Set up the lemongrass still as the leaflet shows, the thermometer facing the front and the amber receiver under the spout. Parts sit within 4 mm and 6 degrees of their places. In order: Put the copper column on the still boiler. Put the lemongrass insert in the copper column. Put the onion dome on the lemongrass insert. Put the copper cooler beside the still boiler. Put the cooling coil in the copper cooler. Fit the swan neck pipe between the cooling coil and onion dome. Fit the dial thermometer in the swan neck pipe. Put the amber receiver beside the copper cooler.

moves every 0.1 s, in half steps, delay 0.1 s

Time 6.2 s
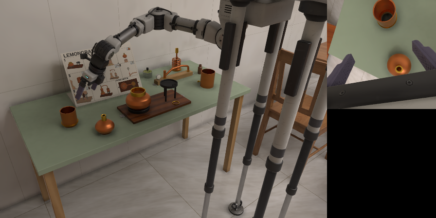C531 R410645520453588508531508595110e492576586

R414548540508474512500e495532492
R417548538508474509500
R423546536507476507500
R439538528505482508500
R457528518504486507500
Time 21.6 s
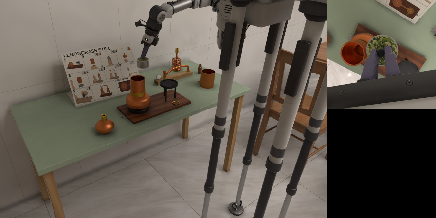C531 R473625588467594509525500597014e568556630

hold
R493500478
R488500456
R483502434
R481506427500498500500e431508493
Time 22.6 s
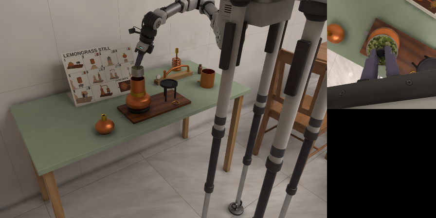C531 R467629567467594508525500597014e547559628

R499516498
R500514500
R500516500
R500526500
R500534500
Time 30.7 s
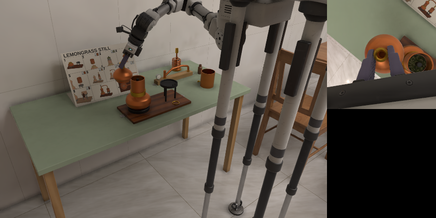C531 R450621544451587504507500600023e526559618

R521500532
R532500546e556502530
R537500552e566500531
R540504558e577502533
R540506558e577508531
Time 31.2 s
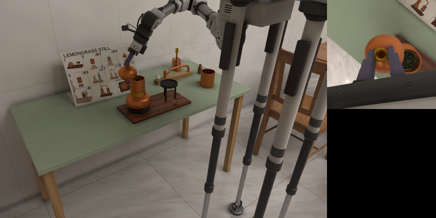C531 R456621553451587504507500600023e537560624

R537510552e571510525
R530512542e558512519
R520516527500502500500e538514514
R513516516e522510507
R504516507e507506503
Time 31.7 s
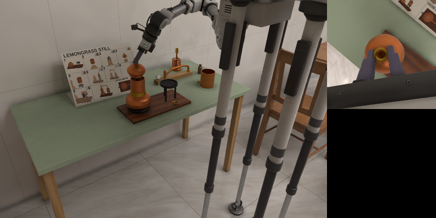C531 R465624565451587504508500600023e553563630

R501514502e502504503
R500514500
R500514500
R500518500
R502518499
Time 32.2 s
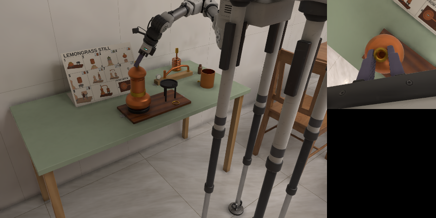C531 R465628566451587504508500600023e554565631

R500510500
hold
R500502500
hold
R500502500500500500540
R500502500500500500540
R500502500500500500540
R500502500500500500540
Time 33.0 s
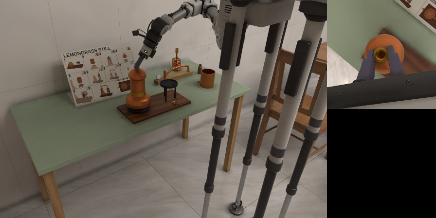C531 R465630566451587504508500600023e553566631

R500502500500500500540
R500500500500500500540
R500500500500500500540
R500500500500500500540
R500500500500500500530
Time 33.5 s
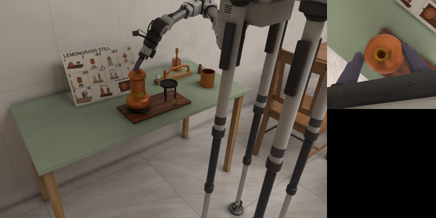C531 R465631566451587504508500600080e553566631

hold
hold
hold
R501498502
R506482501
R510464501500502500500
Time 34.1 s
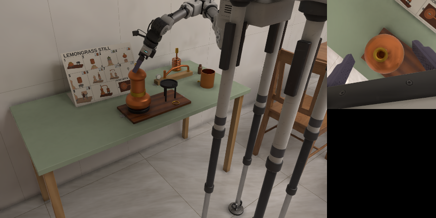C531 R466630566451587504508500600110e553566631

R512452511498512501500
R514446525497524499500
R514450543497532499500
R514456555497536499500e536468496
R517466566497538499500e540472495
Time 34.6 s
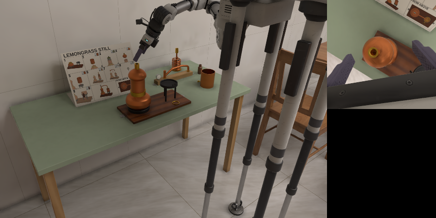C531 R469618572452587511526502596110e559560630

R520472568497538499500
R524480570497538499500
R529486570499538498500
R532494570499538498500
R535500568497538499500e544490495
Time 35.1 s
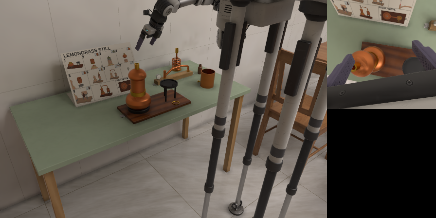C531 R475612591459588525558504581110e571555630

R541504566497538499500
R544508564497538499500
R545514561497538499500
R547518558499538498500
R549522554499538498500
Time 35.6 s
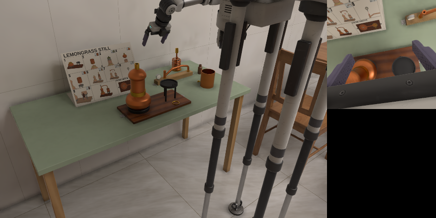C531 R486614608470589535582505556110e583555629

R550524551499538498500e536498493
R552526550497538499500e538500492
R554528546497538499500e536504493
R555530543497538499500
R556532542499538498500
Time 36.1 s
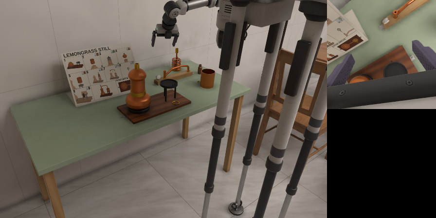C531 R500621621484590541597506524110e593556627

R557534539497538499500
R556536538497538499500
R557536537497538499500
R558536534499538498500e528506491
R559536531499538498500
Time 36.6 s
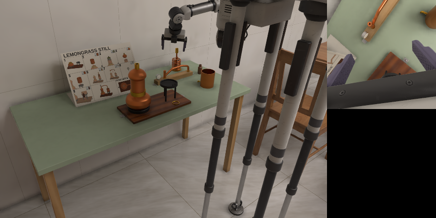C531 R515630631499591542599506489110e602561626

R557538529497538499500
R559538528497538499500
R559538528497538499500
R558538527497538499500
R559538524497538499500
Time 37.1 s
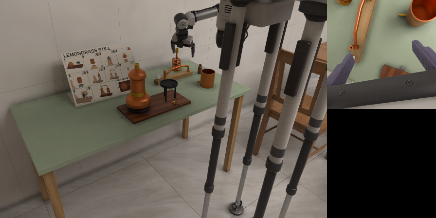C531 R531640639514592537589504455110e610565624

R560538526497538499500e528514489
R560538526497538499500
R560538523497538499500
R559538521497538499500
R560536523499538498500
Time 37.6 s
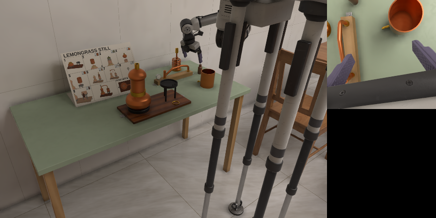C531 R547651645526592528568503427110e617570621

R560536523499538498500
R559536524497536499500
R559534524497536499500
R551528519497532499500e517512489
R541522516497526499500
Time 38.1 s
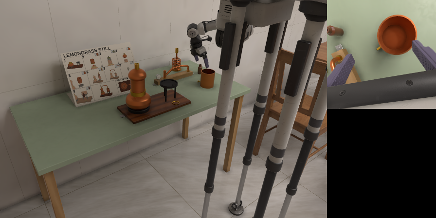C531 R562660652534593515540500408110e624577617

R525512510500516500500
hold
hold
hold
R493498497502486496500
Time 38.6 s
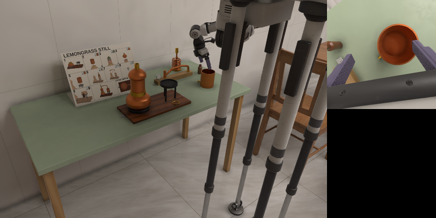C531 R567662653536593512531500405110e626578616

R488496493503474491500
R488496489507468488500
R488498489507468488500
R488500489507468488500
R491502489505470490500
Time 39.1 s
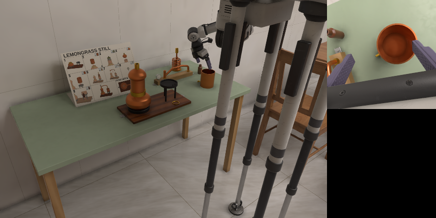C531 R564661651539589525553501415110e624576617

R495500492503482493500
R498500497501494497500
hold
hold
R516506487
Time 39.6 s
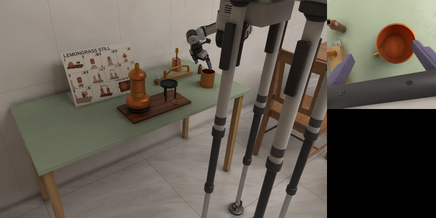C531 R563662650539587531562500422110e622574618

R532514476
R536526479
R529538486e517510489
R519546497
R513548506
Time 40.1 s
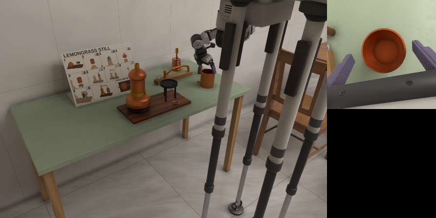C531 R570668645539587530562500421110e627575615

R512548507
R510546508
R510540508
R508534505
R504520502
